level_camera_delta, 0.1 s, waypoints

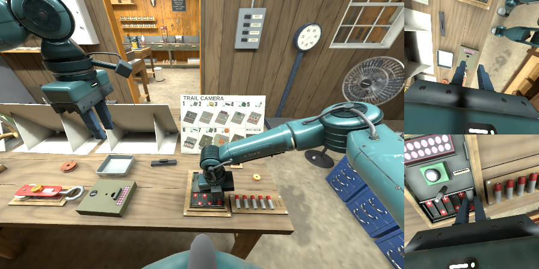R 62 503 278, 18 98 0, 98 -18 -2, 13. L -233 195 278, -2 100 2, -2 2 -100, 28. Base. Head 0 37. Camera 1399, 0 61 80, 100 0 0

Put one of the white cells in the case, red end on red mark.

R500500500500500500503 L501500500500501499500 B500500500 E501500
